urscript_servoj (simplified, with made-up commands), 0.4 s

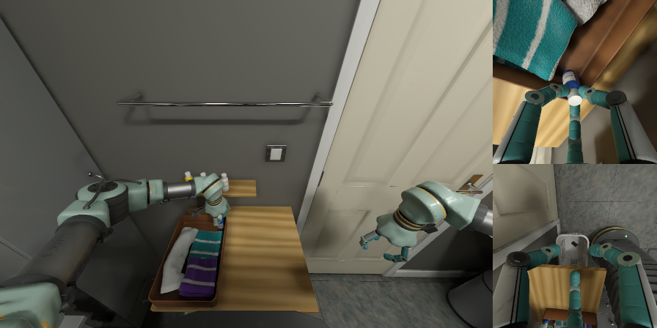R joints 80 79 -91 117 -128 93 42, 397 -425 182, 9 0 -100, -86 51 -8, 51, tips 0 -34 147, 29 17 146, -29 17 147. L joints 78 24 -101 82 -132 80 101, 582 122 85, 19 0 -98, 50 86 10, 18, tips 0 15 146, 15 -8 146, -16 -9 146. Torso joints 506. Base. Head 0 35. Camera 115 -2 708, 82 0 -58, 0 -100 0
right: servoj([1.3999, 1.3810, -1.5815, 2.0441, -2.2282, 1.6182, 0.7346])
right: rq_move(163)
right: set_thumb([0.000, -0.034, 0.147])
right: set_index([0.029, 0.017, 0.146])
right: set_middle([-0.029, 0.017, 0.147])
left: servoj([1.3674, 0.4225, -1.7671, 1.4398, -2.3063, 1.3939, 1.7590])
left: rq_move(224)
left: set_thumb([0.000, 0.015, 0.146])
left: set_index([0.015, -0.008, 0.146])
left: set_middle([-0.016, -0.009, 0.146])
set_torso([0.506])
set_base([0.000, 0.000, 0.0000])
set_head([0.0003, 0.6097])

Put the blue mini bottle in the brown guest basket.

right: servoj([1.3999, 1.3804, -1.5816, 2.0431, -2.2280, 1.6183, 0.7343])
right: rq_move(162)
right: set_middle([-0.029, 0.017, 0.146])
left: servoj([1.3626, 0.4214, -1.7671, 1.4347, -2.3079, 1.3895, 1.7585])
left: rq_move(226)
left: set_thumb([0.000, 0.016, 0.146])
left: set_index([0.015, -0.009, 0.146])
set_head([-0.0021, 0.6098])
